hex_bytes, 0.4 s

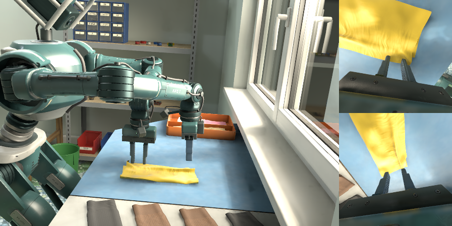R 90 426 1004, 6 100 1, 9 -1 100, 33. L -79 481 1063, 1 100 0, -100 1 8, 30. Base. Camera 1242, 2 28 96, 100 -6 0

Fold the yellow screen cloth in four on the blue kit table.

800800800800800800B377F77FD852800800800B93800800800
